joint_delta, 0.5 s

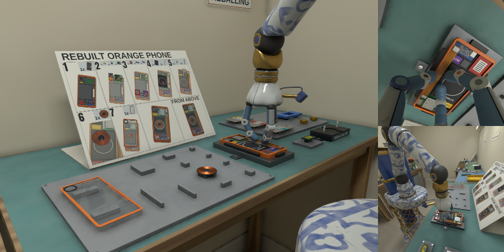R joints 16 32 10 100 -7 49 -108, 529 -74 34, 0 0 -100, -25 97 0, 16, tips 0 -16 146, 14 8 146, -14 8 146. Torso joints 432. Camera -64 429 265, 87 -42 -26, -43 -90 0

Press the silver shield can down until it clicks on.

R470538503391498571529499t500500500i500500499m500500500
